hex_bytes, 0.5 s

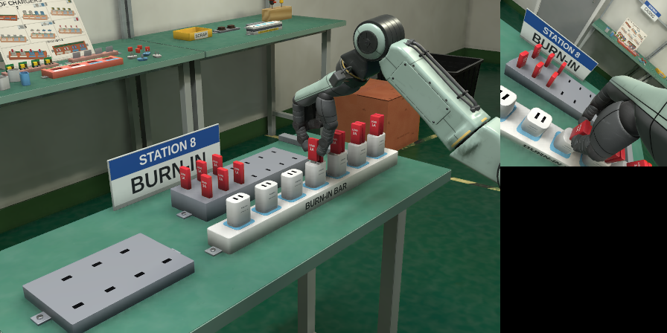R 118 419 1136, -1 100 2, -69 -2 73, 8, tips 20 38 149, 22 75 150, 8 54 76, -14 51 67. Camera 540, -1 38 93, 100 3 0

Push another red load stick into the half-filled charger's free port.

8007FF851800800800FFF800800800800800800800800800800800800
